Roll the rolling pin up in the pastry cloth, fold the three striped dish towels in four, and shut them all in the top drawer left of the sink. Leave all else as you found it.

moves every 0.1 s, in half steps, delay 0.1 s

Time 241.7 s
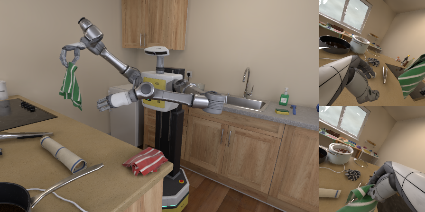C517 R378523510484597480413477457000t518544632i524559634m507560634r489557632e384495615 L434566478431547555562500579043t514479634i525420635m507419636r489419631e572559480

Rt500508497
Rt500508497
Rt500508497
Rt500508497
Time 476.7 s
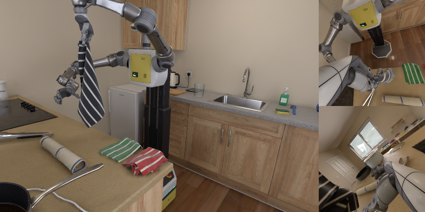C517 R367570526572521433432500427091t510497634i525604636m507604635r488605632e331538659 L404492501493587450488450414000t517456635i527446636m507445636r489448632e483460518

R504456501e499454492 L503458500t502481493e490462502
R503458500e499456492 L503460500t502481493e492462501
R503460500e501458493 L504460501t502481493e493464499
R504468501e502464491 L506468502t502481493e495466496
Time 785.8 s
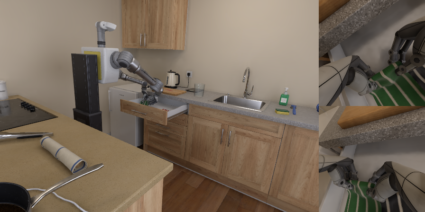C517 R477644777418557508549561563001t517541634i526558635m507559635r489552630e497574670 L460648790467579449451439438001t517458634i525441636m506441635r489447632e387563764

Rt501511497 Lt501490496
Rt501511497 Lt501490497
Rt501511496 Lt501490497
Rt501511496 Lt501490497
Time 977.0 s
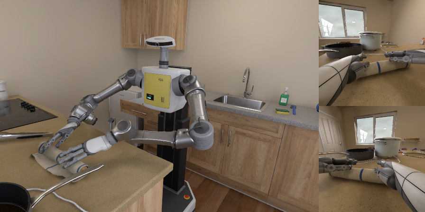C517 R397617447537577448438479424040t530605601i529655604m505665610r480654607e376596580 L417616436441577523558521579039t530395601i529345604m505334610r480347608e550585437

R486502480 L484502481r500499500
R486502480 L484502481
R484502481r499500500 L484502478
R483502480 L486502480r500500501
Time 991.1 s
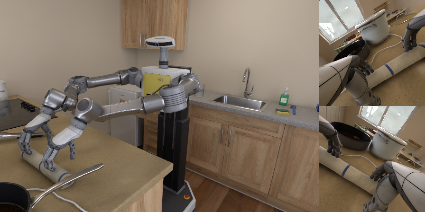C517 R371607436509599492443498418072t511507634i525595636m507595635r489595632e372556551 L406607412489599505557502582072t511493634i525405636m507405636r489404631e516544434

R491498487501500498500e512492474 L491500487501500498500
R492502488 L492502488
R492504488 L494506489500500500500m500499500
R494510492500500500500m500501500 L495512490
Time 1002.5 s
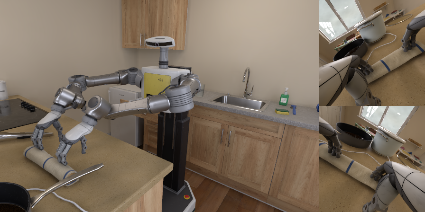C517 R378607447510599492443499418078t511504634i525598636m507598635r489598632e368556561 L413607423488599506557502582078t511496634i525402636m506402635r489402631e523543432

R503484503 L503484503
R503482503 L503482503
R502484501 L503484500m501499500
R498488496 L500486494
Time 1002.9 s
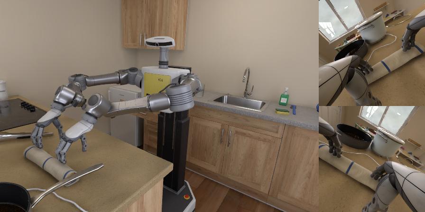C517 R378604448510599492443499418085t510500634i525601636m507602635r489602632e368555561 L413604423488599506557502582084t510499634i525398636m506399635r489398631e523542432

R495490488 L498490487
R490492478 L493492475501500498500
R486494470501500498500 L489494467
R485496468 L488496465
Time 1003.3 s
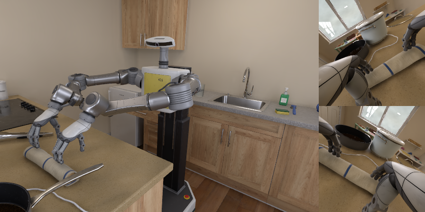C517 R376603444510599492443499418086t510500634i525601636m507602635r489602632e369554559 L412603419489599507557501582085t510499634i525398636m507398635r489398631e522541432

R482496472 L486498470500500500500
R483500474 L484502473
R483506477 L483506477e475508507
R489512482 L487512484e478508507
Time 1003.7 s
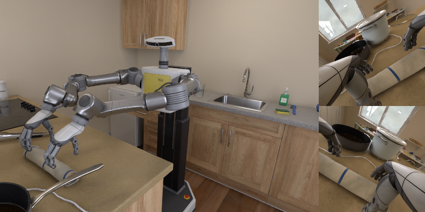C517 R372603438511599493443500418086t510500634i525602636m507602635r489602632e371553553 L408603412490599508557500582085t510499634i525398636m507398635r489398631e519542434

R491516489 L492514488
R497520495 L497518495
R501522498 L500522500
R503526503 L503526503
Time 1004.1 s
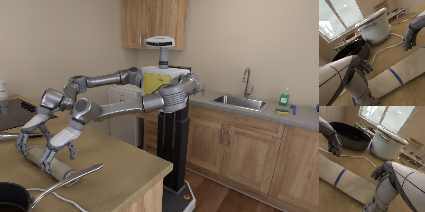C517 R370607435511599493443500418086t510500634i525602636m507602635r489602632e373555550 L406607410490599507557500582085t510499634i525398636m507398635r489398631e516543435

R502528504 L503528503
R500524503 L502526501
R502520501e505504491 L502522501
R503516503e505504491 L503516503
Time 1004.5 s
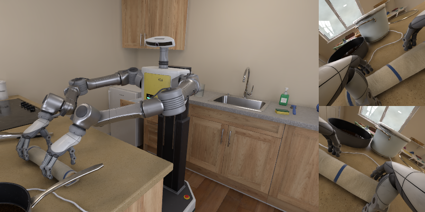C517 R370613435511599492443500418086t510500634i525602636m507602635r489602632e373559550 L406613410490599507557500582085t510499634i525398636m507398635r489398631e515547435

R503512503 L503512503
R503508503 L502508501
R502508501 L502508501
hold
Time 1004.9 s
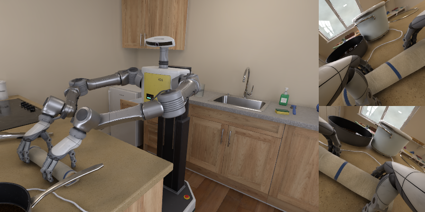C517 R370616435511599492443500418086t510500634i525602636m507602635r489602632e374560550 L406616410489599507557500582085t510499634i525398636m507398635r489398631e515549435

hold
hold
Rt500502500i500498500m500496500r500497500 Lt501496500i500503500m500504500r500503500
R502498501t501505500i500494500m500493500r500494500 Lt501493500i500506500m500508500r500507500
Rt501509500i500491500m500490500r500491500 L503498500t502490500i500509500m500510500r500510500
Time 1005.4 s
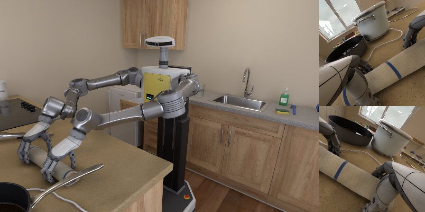C517 R370616435511599492443500418083t510501634i525600636m507599635r489600632e374560550 L406616410489599507557500582081t511497634i525400636m507400635r489400631e515550435

Rt502510500i500490500m500489500r500490500 Lt502489500i500510500m500511500r500511500
Rt502510500i500490500m500489500r500489500 L502498501t502489501i500510500m500511501r500510500
Rt502510500i500489500m500489500r500489500 Lt502489501i500510500m500511501r500510500
Rt502510500i500489500m500489500r500489500 Lt502491500i500511500m500511500r500510500
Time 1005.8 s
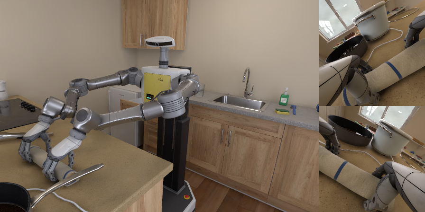C517 R370616435511599492443500418057t512513634i525587636m507586635r489587632e374560550 L406616410489599507557500582054t513484634i525413636m507414636r489413631e515550435

Rt502509500i500489500m500489500r500490500 Lt501491500i500511500m500511500r500511500
Rt502509500i500494500m500495500r500494500 Lt501496500i500506500m500506500r500505500
Rt501508500i500494500m500495500r500495500 Lt501497500i500506500m500505500r500505500
Rt501512498i499491498m500495499r500493500 Lt501493499i500506499m500504499r500506500
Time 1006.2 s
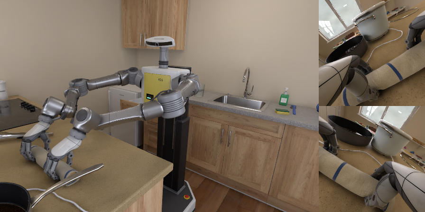C517 R370616435511599492443500418039t514522634i525577636m507576636r489577632e374560550 L406616410489599507557500582039t514478635i525423636m507423636r489423632e515550435

Rt502525493i498483495m499490497r500492499 Lt502478495i499513497m499508498r500508500
Rt502524494i499484496r500492499 Lt504465489i498520494m499511496
Rt502523495i499486497m500493498r500495498 Lt504462487i498521493m499511496r500506499
Rt502523495m500493498r500495498 Lt504464487m500511496r500509497
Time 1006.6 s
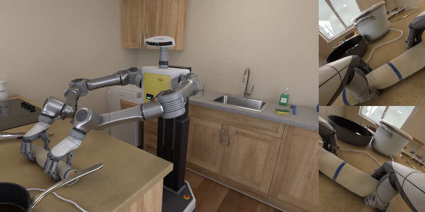C517 R370616435511599492443500418036t514522634i525575636m506574635r488574632e374560550 L406616410489599507557500582033t514475634i525425635m506426635r489426633e515550435

Rt502524494 L502498501t504465488
R500498500t502524494i499486496m500493498r500496499 Lt504466488
Rt502525494 L500498500t504466488r500508498
R501498498t502525494i498485496 Lt503467489i498520494r500507498
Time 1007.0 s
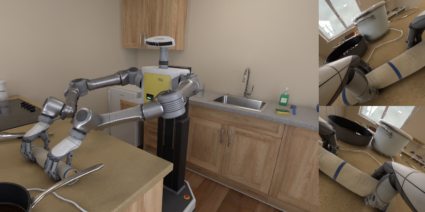C517 R370616435511599492443500418035t514522634i525574636m507573635r488574632e374560550 L406616410489599507557500582031t515474634i525426635m507426635r489427632e515550435

Rt502526494 Lt503468489i498519494
Rt503528493i498484496m499492498 L500498500t503469490i498519495m499510497
R500496500t503531491i498482494m499491497r500495498 Lt503470491i498518495m499509497
Rt503533490i498481494m500490497 Lt503471491i498517495
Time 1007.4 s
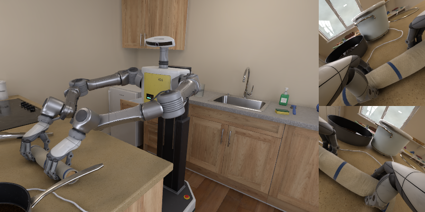C517 R369616435511599492443500418035t514523634i525574636m506573635r488574632e374560550 L405616409489599507557500582031t515474634i525426635m506427635r489427632e515550435

Rt504536488i498479493m500489496r500494498 Lt503472492m500509498r500506498
Rt504536488r500495499 Lt503473492i498517496
Rt504536488i498479493 Lt502473493i498516496m500508498
Rt504535488 L502498501t502475493i498515496
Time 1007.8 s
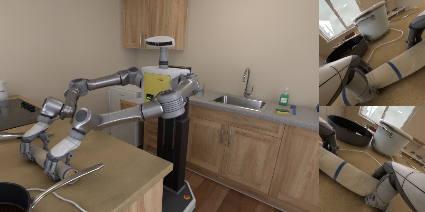C517 R369616434511599492443500418033t514524634i524574635m507573635r488574631e374560549 L405616409489599507557500582031t515474633i525426635m506427635r488427632e514550435

Rt503534490i499479494 Lt502476494r500505498
Rt503532490i499480494m500490497r500495499 Lt502476494m500507498
Rt503531491 Lt502475494
Rt503529492i498482495r500496499 Lt502475493
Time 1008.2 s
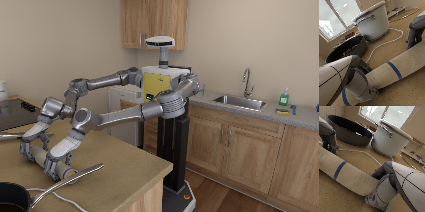C517 R369616434511599492443500418033t514524634i525574636m507573635r488574631e374560549 L405616409489599507557500582031t515474634i525426635m506427635r488427632e514550435

Rt502527493i498483495m499491497 Lt502474493i498516496m500508498
Rt502525494i498484496 Lt502474493
R503498503t502524494m500491498 Lt503473492m500508497
Rt502525494 Lt503473492
Rt502526493 Lt502474493
Rt502526493 Lt502474493
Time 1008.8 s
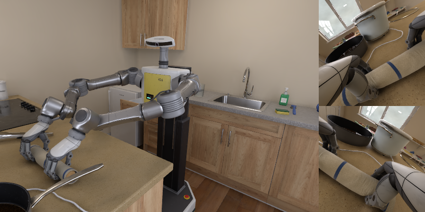C517 R369616434511599492443500418034t514524634i525574636m507573636r488574631e374560550 L405616409489599507557500582031t515474634i525426635m506427635r488427632e514550435

Rt502525494 Lt502474493
Rt502519496i499488497m499493498r501497499 Lt502475493i499515496
Rt501516497i499489497m499494498 Lt502475493m500507498
Rt501514498i500490498m500495499r500498499 Lt502475493r500504499
Rt501514498 Lt502475493
Rt501515498 Lt502476494
Rt502518497i499489497m500494498 Lt502476494
Rt502520496i498488497 Lt502476494i498514496
Rt502521495i498487496m499493497 Lt502476494
Rt502522495 Lt502476494
Rt502523494i499486496 Lt502476494
Rt502525494i499485496m500492498 Lt502476494
Rt503527492i499483495m500491497r500497500 Lt502476494
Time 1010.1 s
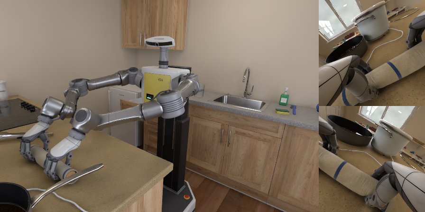C517 R369616434511599492443500418034t514523634i525574636m506573635r488574631e374560550 L405616409489599507557500582031t515474634i525427635m506427635r488427632e514550435

Rt503529492i498482495 Lt502476494
Rt503529492 Lt502476494
Rt503529492r500496499 Lt502476494
Rt503528492 Lt502476494
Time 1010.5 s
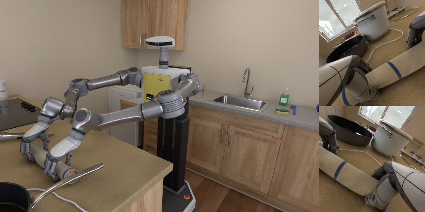C517 R369616435511599492443500418033t514524634i525574636m506573635r488574631e374560550 L405616409489599507557500582031t515474634i525427635m506427635r488427632e514550435

Rt503527493i499483495 Lt502476494
Rt502527493 Lt502476494
Rt502526493 Lt502476494
Rt502526493 Lt502476494
Rt502525493i498484495 Lt502476494
Rt502525494 Lt502476494
Rt502525494i498484496m500492498 Lt502476494
Rt502526493m500491497 Lt502476494
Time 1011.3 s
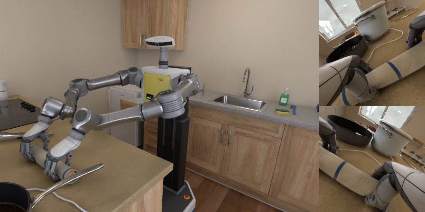C517 R369616434511599492443500418033t514524634i525574636m506572635r488574631e374560550 L405616409489599507557500582031t515474634i525427635m506428635r488427632e514550435

Rt502527493 Lt502476494
R502496501t502526493m500492497 L503496503t502477494
R502492501t502525494 L503492503t502477494
R503486503t502524494 L503488503t502477494
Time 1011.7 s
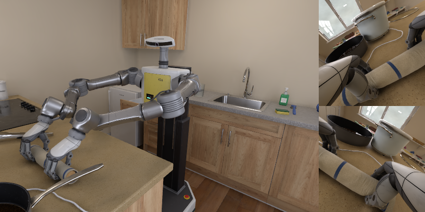C517 R369616434511599492443500418033t514524634i525574636m507573635r488574631e374560550 L405616409489599507557500582031t515474634i525426635m506427635r488427632e514550435

R505482504t502520496i499487497m499493498r500497499 L503484503t502477494
R505482504t501513498i499491498m499495499r500498500 L505482504t501484497i499510498m500505499r500503499
R505482504t501513498m500495499 L503480505t501488498i499508498m500503499
R505482504t501514498 L503480505t501487497
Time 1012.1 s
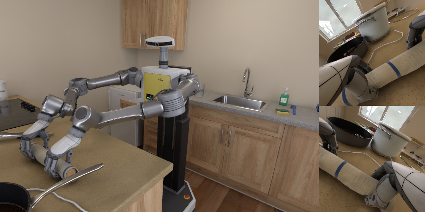C517 R370614435511599492443500418034t514523634i525574636m506573636r488574632e374559550 L406614409489599507557500582031t514474634i525426636m507427635r488427632e515549435

R506480508t501512498i499492498m500496499 L506480508t501488498
R511480512t501513498i499491498 L511480512500502500500t501485497i499509498m500504499e500488497
R514478517t501514498 L513478516t502481495i499511497m500505498e503482497
R517476520500502500500t501513498 L516478519t502478495i499513497m500506498r500504499
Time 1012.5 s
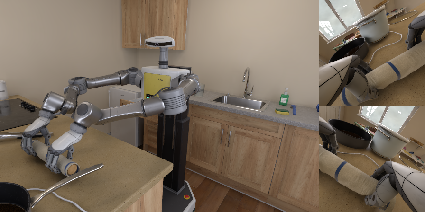C517 R371610436511599492443500418034t514523634i525574636m506573636r488574632e373557551 L407610411489599507557500582032t514475634i525426635m507427635r488427632e517546434

R517478523t501515497m500495498r501497499 L516478522t502475493i499515496m500507497
R517482520t501516497i499489497m500494498 L516480519t503472491i499517495m500508497r501505499
R511488512t502518496r500497499 L511488512t503472491
R506494505t502520496i499488497m500493498 Lt503472492i498517495
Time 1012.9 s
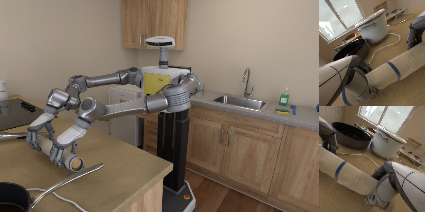C517 R374606440510599492442499419034t514523634i525573636m506572636r489573631e371556555 L410606415489599507557501582030t515474633i525426635m507427635r489427632e520543433

Rt502522495i499486497r500497499 L502498501501502498500t503472492
Rt502522494i499486496 Lt502473492i498516495
Rt502522495 Lt502475493i498515496
Rt502520495i499487496 Lt502476494m499507498
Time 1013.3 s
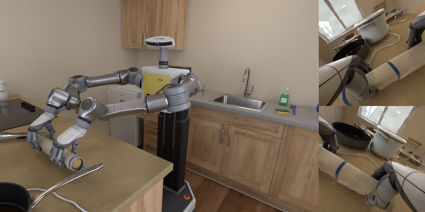C517 R374606440511599492442500419033t514524634i525573636m507572636r489573631e370556555 L410606415490599508558500581030t515474634i525426635m507427635r489427632e520543433

Rt502521495 Lt502476494
Rt502522495i499486496 Lt502476494
Rt502523494m500493497 Lt502476494
Rt502524494i498485496 Lt502477494
Rt502524494 Lt502477494i499514497
Rt502524494m499492497 Lt502477494
Rt502525494 Lt502476493i499515496
Rt502525494 Lt502476494
Rt502525494i499484496 Lt502477494i499514496
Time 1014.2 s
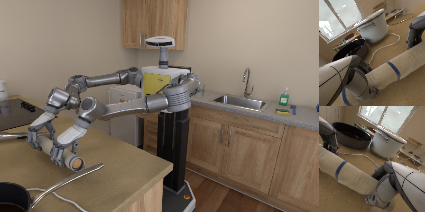C517 R374606440511599492442500418033t514524634i525573636m506572635r489573631e370556555 L410606415490599508558500581031t515474634i525426636m506427635r489427632e520543433

Rt502525494 Lt502477494
Rt502525494 Lt502477494
Rt502524494i498485496 Lt502477494
R503494503t502523495m500493498 L503496505t502477494i498514496
R512482513t502523495i498486496 L512482513t502477494
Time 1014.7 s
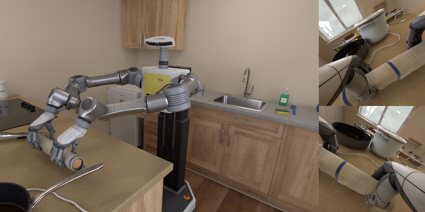C517 R374606441511599492442500419033t514524634i525573636m506572635r489573631e370556555 L410606415490599508558500581031t515474634i525426636m506427635r489427632e520543433

R523468525499500502500t502522495 L522466524497502500500t502477494
R531460532t502522495 L529458530496502502500t502476493
R532458533499502502500t502521495i499487496e491478516 L532460533t502476493i499515496
R534462532499502502500t502520496 L532464530t502475493
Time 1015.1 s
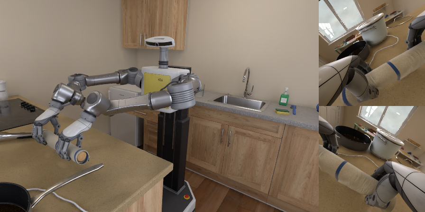C517 R379600445510599491442499419033t514524634i525573636m506572636r489573631e369553558 L414600419488599506559502581031t515474634i525426635m506427635r489427632e524540432

R534468532t502520496m500494498 L530468529500502500500t502474492i499516495m500508497r500506498
R534470532499500502500t502520496 L532470530499502502500t502473492
R535470533t502521495 L534470532497502500500t502474493i498516496e527480497
R537474534499502502500t502521495m500494498 L535472533t503473492e523478498
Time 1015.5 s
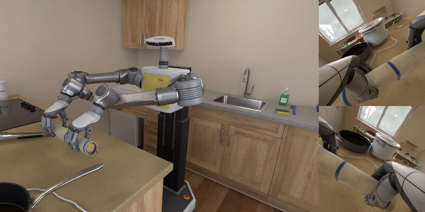C517 R385594452508599489441496419032t514524634i525573636m506571636r489573631e367550563 L421594425487599505559503581031t515474634i525426635m506428635r489427632e531536430

R538476536t502521495 L537474534500502500500t503473492e525480498
R538476536t502522495i498486497 L537478534499502502500t502474493r500505498
R539476534500500500500t502522495 L538478533t502475493
R542480534499500502500t502522495 L539480531498502499500t502476494i499515496m500507498
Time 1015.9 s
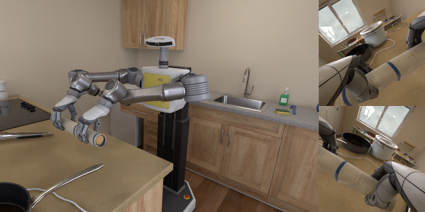C517 R393589459507599489440495420032t514524634i525573636m507571636r489573631e365548566 L428589432486599504560505580031t515474634i525426636m506427635r489427632e538532430

R542482534499502502500t502521495i499487496 L541480532498502499500t502477494i499514496r500504499
R542484537t502520496e499488502 L541484535497502500500t502477494
R542484534499500502500t502519496i499488497r500498500 L539486534t502478494
R529490522t502519496 L527490521t502478495
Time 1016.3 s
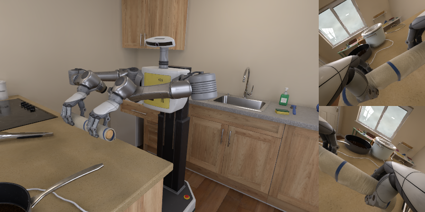C517 R402586466506599487439493421032t514524634i525573636m507571636r489573631e365546568 L437586439485599502561507579031t515474634i525426635m506427635r489427632e545530430

Rt502519496 L511496509t502477494
R502498501501500498500t502518496r500497499 Lt502476493
Rt502518496 Lt502476493
Rt501518496i499489497m500495498 Lt502475493i498515496r500505498
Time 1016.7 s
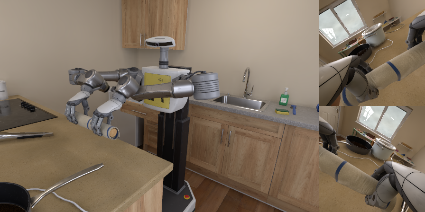C517 R404585468506599487439493421032t514524634i525573636m507571636r489573631e365545568 L439585440486599502561507579031t515474634i525426635m506427635r489427632e547529430

Rt501518496 Lt502474493i498516496m500508497
Rt501518496 Lt502474493
R503496503t502519496i499488497m500494498 L502496504t502474493
Rt502519496 Lt502475493
Rt502520496 Lt502475494i499515496
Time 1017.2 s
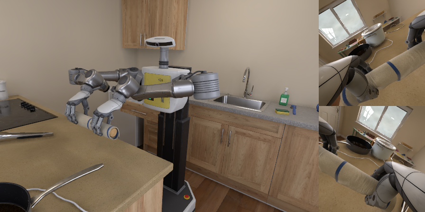C517 R404585468506599487439493421032t514524634i525573636m507571636r489573631e365545568 L439585441486599503561507579031t515474634i525426636m506428635r489427632e547529430

Rt502519496 Lt502476494m500507498r500504499
Rt502519496 Lt502476494
Rt502518496 Lt502477494i498514496
Rt502518496 Lt502478494
Rt502518496 Lt502478495i499513497m500506498
Rt502518496 Lt502478494
Rt502518496 Lt502477494i499514496m500507497
Rt502518496 Lt502477494
Rt502518496 Lt502477494
Rt502518496 Lt502475493i498515496
Rt502518496 Lt502474493r500505499
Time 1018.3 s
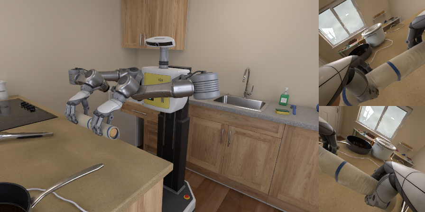C517 R404585468506599487439493421032t514524634i525573636m507571635r489573631e365545568 L439585441486599503561507579031t515474634i525427635m507428635r489427632e547529430

Rt502518496 Lt502474493
Rt502518496 Lt502474493i499516496
Rt502518496 Lt502474493r500505498
Rt502518496 Lt502474493
Rt502518496 Lt502474493i498515496
Rt502518496 Lt502475493
Rt502518496 Lt502476494r500504499
Rt502519496 Lt502476494
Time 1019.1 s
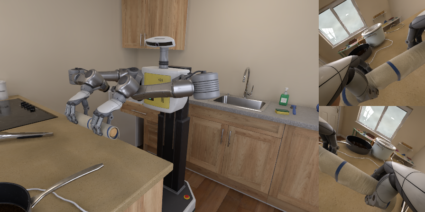C517 R404585468506599487439493421032t514524634i525573636m507571635r489573631e365545568 L439585441486599503561507579031t515474634i525427636m507428635r489427632e547529430

Rt502519496 Lt502476494
Rt502519496 Lt502476494 B500500499
Rt502518496 Lt502476494i499514496 B500500497
Rt502518496 Lt502476494 B501499495
Rt502518496 Lt502477494 B502498493
Rt502518496 Lt502477494 B502498491
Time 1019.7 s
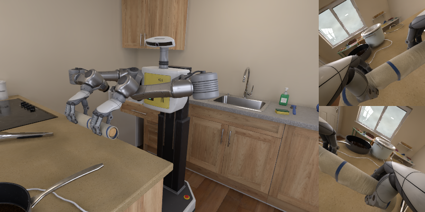C517 R403585469506599487439493421032t514524634i525573636m507571635r489573631e365545569 L438585441486599503561507579030t515474634i525427635m507428635r489427632e545529429

R502498501t502518496 Lt502476494 B503498488
Rt502518496 Lt502476494 B503498486
Rt502518496 Lt502476494 B503497485
Rt502518496 Lt502476494 B504497485
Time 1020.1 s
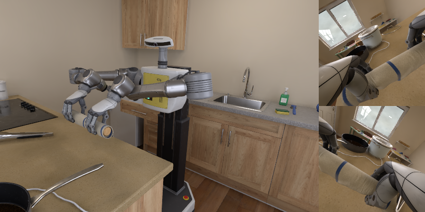C517 R398585472506599487436493423032t514524634i525573636m507571635r489573631e363545574 L432585444486599503564507577030t515474634i525427635m507428635r489427632e539529428

Rt502518496 Lt502476494 B504497484
Rt502518496 Lt502476494 B504497483
Rt502518496 Lt502476494 B504497483
Rt502518496 Lt502476494 B504497483
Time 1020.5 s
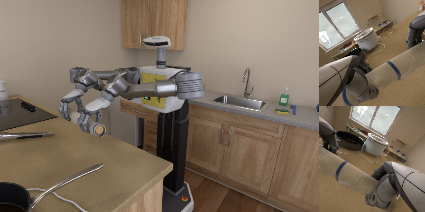C517 R391585477505599486432493427032t514524634i525573636m507571635r489573631e361545581 L424585447486599504567507573030t515474634i525427635m507428635r489427632e530529427

Rt502518496 Lt502476494 B503497484
Rt502518496 Lt502476494 B503497485
Rt502518496 Lt502476494 B503497487
Rt502518496 Lt502476494 B503498489
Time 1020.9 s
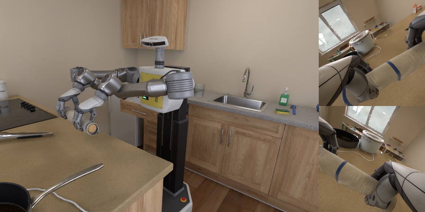C517 R385585483504599486429493430032t514524634i525573636m507571635r489573631e359545588 L415585452486599504571507570030t515474634i525427635m507428635r489427632e521529426

Rt502518496 Lt502477494 B502499491
Rt502518496 Lt502477494 B501499493
Rt502518496 Lt502477494 B501499495
Rt502519496 Lt502476494
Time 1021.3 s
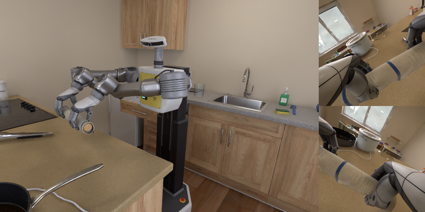C517 R381585487504599486427493432032t514524634i525573636m507571635r489573631e359545592 L411585454486599505573507568030t515474634i525427635m507428635r489427632e515529426

Rt502519496 Lt502476494 B500500498
Rt502519496 Lt502476494 B501499497
Rt502518496 Lt502476494 B501499494
Rt502518496 Lt502476494 B502498492
